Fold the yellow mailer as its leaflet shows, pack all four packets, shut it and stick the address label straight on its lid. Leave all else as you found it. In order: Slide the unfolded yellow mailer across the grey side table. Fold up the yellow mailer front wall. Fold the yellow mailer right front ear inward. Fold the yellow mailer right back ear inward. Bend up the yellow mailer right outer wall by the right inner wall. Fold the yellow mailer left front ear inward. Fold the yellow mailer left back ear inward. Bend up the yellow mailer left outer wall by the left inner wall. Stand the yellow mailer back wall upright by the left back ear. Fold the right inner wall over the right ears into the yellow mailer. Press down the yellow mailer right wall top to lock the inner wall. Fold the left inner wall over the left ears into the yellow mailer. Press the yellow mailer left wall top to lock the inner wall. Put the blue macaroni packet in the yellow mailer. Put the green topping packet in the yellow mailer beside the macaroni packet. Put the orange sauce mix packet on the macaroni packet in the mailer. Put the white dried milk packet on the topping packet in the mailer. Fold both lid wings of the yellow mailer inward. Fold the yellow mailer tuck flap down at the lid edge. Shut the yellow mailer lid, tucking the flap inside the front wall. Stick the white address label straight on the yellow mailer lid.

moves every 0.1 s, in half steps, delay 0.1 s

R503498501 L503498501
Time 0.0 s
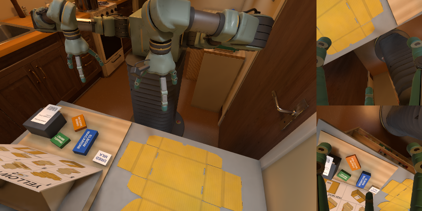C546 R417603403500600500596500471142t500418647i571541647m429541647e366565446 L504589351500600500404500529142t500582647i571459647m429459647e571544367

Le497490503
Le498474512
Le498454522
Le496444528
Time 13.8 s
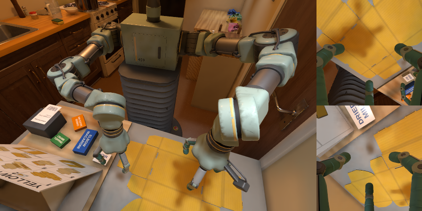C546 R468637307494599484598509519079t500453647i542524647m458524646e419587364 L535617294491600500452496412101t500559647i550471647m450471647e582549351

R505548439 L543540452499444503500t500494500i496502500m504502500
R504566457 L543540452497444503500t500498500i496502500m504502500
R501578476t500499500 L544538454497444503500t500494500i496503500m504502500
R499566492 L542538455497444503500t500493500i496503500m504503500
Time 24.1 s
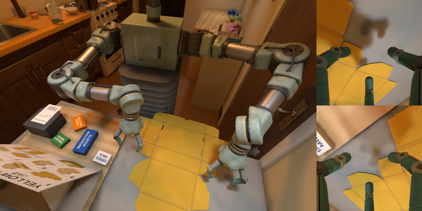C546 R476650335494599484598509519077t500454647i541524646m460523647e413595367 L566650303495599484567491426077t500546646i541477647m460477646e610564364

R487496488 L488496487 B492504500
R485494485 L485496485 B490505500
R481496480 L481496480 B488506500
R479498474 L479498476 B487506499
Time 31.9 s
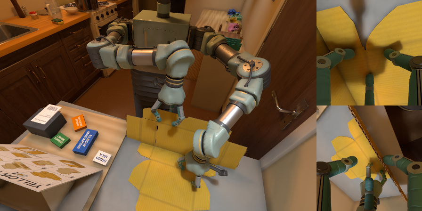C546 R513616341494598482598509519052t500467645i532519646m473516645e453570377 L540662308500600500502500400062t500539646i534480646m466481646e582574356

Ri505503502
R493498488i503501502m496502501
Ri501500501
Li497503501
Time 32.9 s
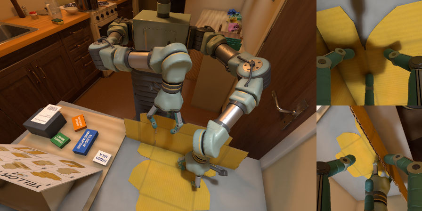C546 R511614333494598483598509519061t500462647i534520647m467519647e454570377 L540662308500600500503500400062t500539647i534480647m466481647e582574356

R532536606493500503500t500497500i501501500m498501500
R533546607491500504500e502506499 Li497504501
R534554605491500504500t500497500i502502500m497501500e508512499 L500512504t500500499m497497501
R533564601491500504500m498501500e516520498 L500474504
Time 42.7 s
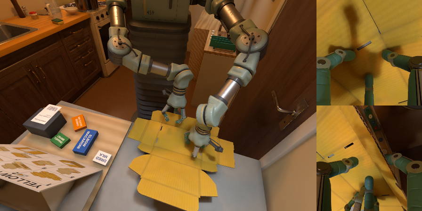C546 R524653371492596475597513521053t500466645i536517646m474515645e463576395 L548662336500600500469500405055t500534645i529481644m468481645e583560377

R487478443517502493500t500500501i495501500m501500501 Lt500498500i498504500m507505500
R485488441517502493500t500507498i485495496m510494497 Lt500501502i502500502m502503502
R483498442517502493500t500515496i474489493m520488493 Lt500503502i505499503m499501503
R483508442516500496500t500519493i467485488m524486489 Lt500504502i506498503m497499503
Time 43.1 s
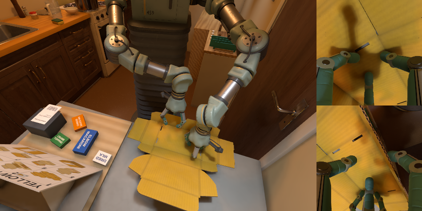C546 R523650363495599484597508521054t500468646i539519647m475515645e462573394 L548663335499600498469498405043t500531644i523485643m474484643e584560377

R484516446514500497500t500495502i493500500m492505503 Lm496498503
R487518453510500498500i500504502 Lt500505502i507497503m495498503
R490518465t500488504i506506504 Li508497503
R494514479i502504502 Lm495497503
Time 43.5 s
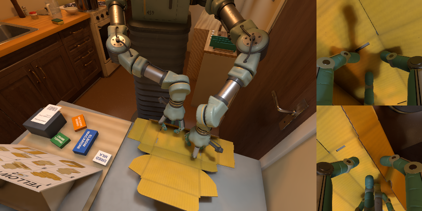C546 R521652356497600491597505522047t500468646i529516646m475515646e464573394 L548663335499600499469498405044t500531644i523485643m474485643e584560377

R495510489
Lm494497503
Rm499500500
Ri498500500 Lt500506502i509496503
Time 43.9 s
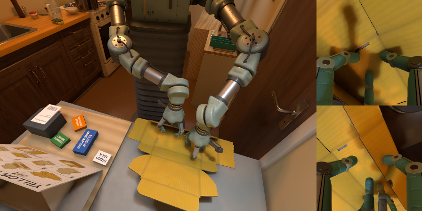C546 R520653354497600492597504522053t500466646i532519647m471517647e465574394 L548663335499600499469498405044t500531644i523485643m474485643e584560377

Ri497499500
R499504498500500500500
Ri496499500
Ri496498500
hold
Ri495498500
hold
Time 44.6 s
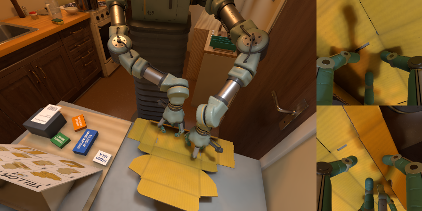C546 R520653354498600492597504522053t500466646i531518647m471517647e465574394 L548663335499600499469498405044t500532644i523485643m474485643e584560377

Ri495498499
hold
R500500506498500501500i495497499
R508492525493500503500i495497499 L505530513
R510484546489500505500i495497498 L505526513
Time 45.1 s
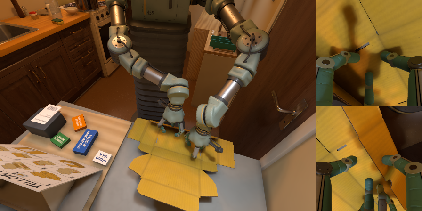C546 R520653355498600492597504522052t500466646i530518647m471517647e465574394 L548663335499600499469498405044t500532644i523485643m474485643e584560377

R508482562484500504500 L505520513
R498488570484502504500 L503518514
R484496571486502503500 L503518514
R468506569493498503500i500499500
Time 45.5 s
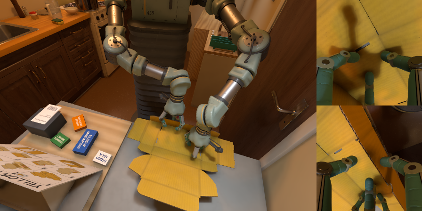C546 R521651363495599485597508521049t500466646i526516646m471517647e461573394 L548663335499600499468499405045t500532644i525485643m474486644e584560377

R453516558501490502500i500500501
R439524547511482500500i501500501
R427532534518472497500i502501501
R419538524524468496500i502501500
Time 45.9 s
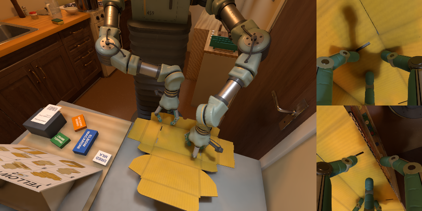C546 R515653371495599484596509526050t500466646i527516646m471517647e453575394 L548663335499600499468499405045t500533644i525485644m474486644e584559377

R415540520528464495500i502501500
R423538517526468494500
R446526511518478497500
R470514506510488498500
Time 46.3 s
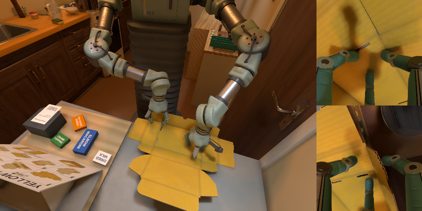C546 R503659374499600497590502543051t500466646i529517647m471517647e441578396 L548663335499600499468499405046t500533644i526485644m474486644e584559377

hold
R496500502502498499500
hold
hold
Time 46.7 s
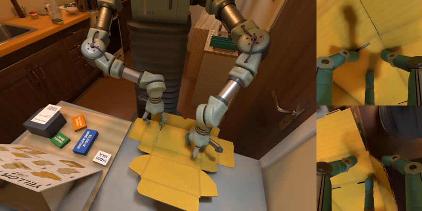C546 R500661375500600500589500546051t500466646i529517647m471517647e438579397 L548663335499600499468499405046t500533644i526485644m474486644e584559377

hold
R497494486500488500500
R494488470500476500500
R495482457500464500500
R500480452500456500500
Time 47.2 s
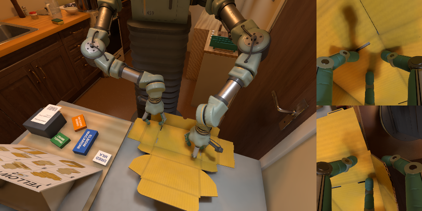C546 R500660374500600500587500550051t500466646i529517647m471517647e438578397 L548663335499600499468499405046t500533644i526485644m474486644e584559377

R507480454497452497500
R514480455495450493500
R520480459493452488500
R525480462491452484500i499498500
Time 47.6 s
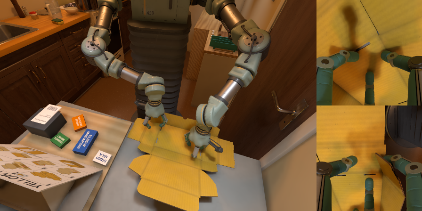C546 R500658367501600500573499569053t500466646i530518647m471517647e439576395 L548663335499600499468499405046t500533644i526485644m474486644e584559377

R532480467490452480500
R535482470490452480500i498497499
R542484476488452481500i497497499
R546486479486454482500
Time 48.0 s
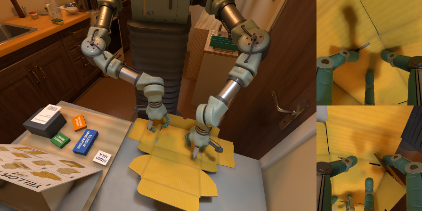C546 R505655361511599497553497585053t500466646i531518647m471517647e440576395 L548663335499600499468499405046t500533644i526485644m474486644e584559377

R549488487484454481500
R551490492484454481500i496498499
R550492501482454482500
R552494507482456482500
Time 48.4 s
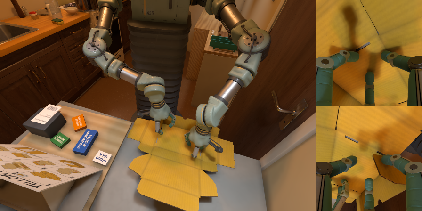C546 R511653359520598494534499594052t500466646i531517647m471517647e441578396 L548663335499600499468499405046t500533644i526485644m474486644e584559377

R551498514482460482500
R550500516484466481500i497500500
R546504522485476480500
R542506524490488480500
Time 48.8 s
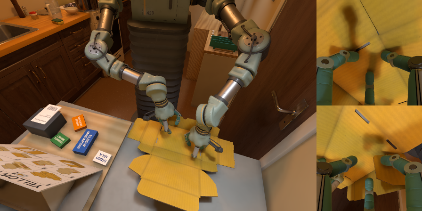C546 R520653360532594490510507599051t500466646i529516646m471517647e441581398 L548663335499600499468499405046t500533644i526485644m474486644e584559377

R535508527492496481500
R530508527494498485500i499501500
R519506520
Ri500502500
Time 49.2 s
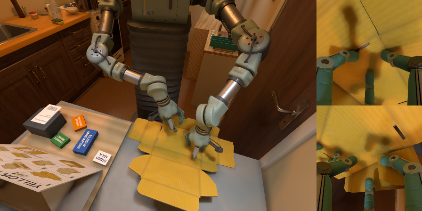C546 R526654363541590488505511599050t500466646i528516646m471517647e440585401 L548663335499600499468499405046t500533644i526485644m474486644e584559377

Ri501502500
hold
R501500502
Ri501502500
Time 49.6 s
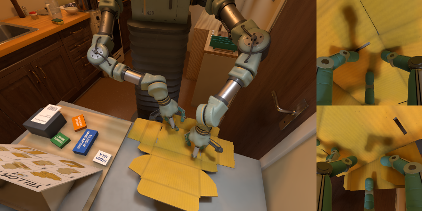C546 R528654364543589487505512599050t500466646i528516646m471517647e440587402 L548663335499600499468499405046t500533644i526485644m474486644e584559377

hold
Ri502502500
hold
R501500502
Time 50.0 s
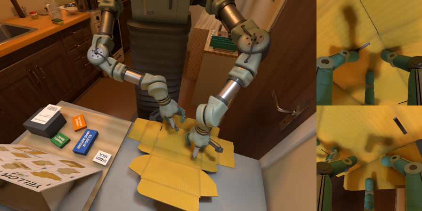C546 R528654365543589487505512599051t500466646i529517646m471517647e440587402 L548663335499600499468499405046t500533644i526485644m474486644e584559377

hold
Ri501501501
hold
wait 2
R482474488504500509500
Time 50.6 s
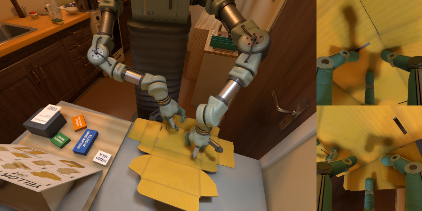C546 R528655365543589487505512599052t500466646i529517647m471517647e440587402 L548663335499600499468499405046t500533644i526485644m474486644e584559377

R465448473507502517500t500498500i503502500m498501500
R449418465512510523500
R443406467514520524500t500496500i504503500m497502500
R442406470514526523500i502501500
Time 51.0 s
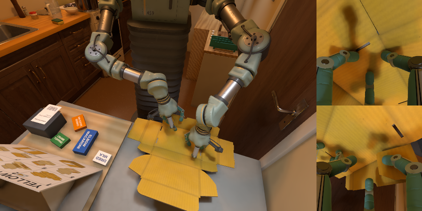C546 R524649362538592489506510599055t500465646i531518647m469518647e440581398 L548663335499600499468499405046t500533644i526485644m474486644e584559377

R441416472508526519500t500497500i502501500m497502500
R439440467492512518500t500498500m498501500
R437464461476494516500t500497500i502501500m497501500
R436486455466480516500m498501500
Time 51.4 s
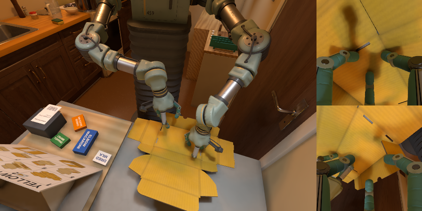C546 R515637357526596489517507598062t500461647i534520647m466519647e436570393 L548663335499600499468499405046t500533644i526485644m474486644e584559377

R435498451459472517500t500497500i502501500m498501500
R435504451457468516500i502501500m498501500
R435506451457468516500t500497500i503501500m497502500
R435506451457468516500t500498500i502501500
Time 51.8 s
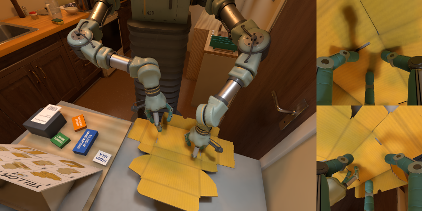C546 R506635351521595476506523597066t500459646i535521647m465520647e430568393 L548663335499600499468499405046t500533644i526485644m474486644e584559377

R435510453457468516500t500497500i503502500m497502500
R441518455455468516500t500498500
R449528460457468516500t500497500i502502500m498501500
R459542467468476511500
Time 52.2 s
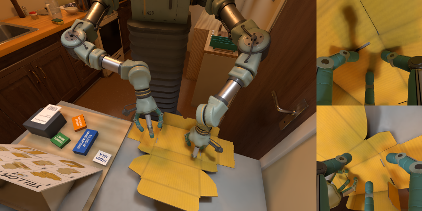C546 R495637341519588456486547587073t500455646i538522647m461522647e422570397 L548663335499600499468499405046t500533644i526485644m474486644e584559377

R466554471t500498500i502501500m498501500
R478570477
R486582482t500498500i503501500m498502500
R493590488m498501500
